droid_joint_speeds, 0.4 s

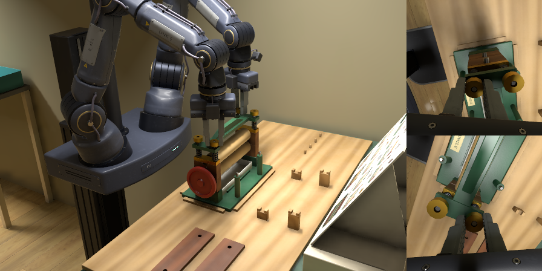R joints -59 38 -59 95 13 66 60, 452 -125 206, 0 0 -100, 87 50 0, 23. L joints -55 25 -40 104 -4 62 -86, 402 105 204, 0 0 -100, 96 -27 0, 23. Torso joints 553. Base. Camera 995 -989 691, -50 76 -42, 84 54 -5

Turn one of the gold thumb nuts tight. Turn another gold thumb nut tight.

[-0.23, 0.34, -0.54, 0.01, 0.50, 0.12, 1.67, 0.89, 0.33, -0.09, 0.43, 0.01, -0.20, 0.01, -1.90, 0.89, 0.002, 0.000, 0.000, 0.000]
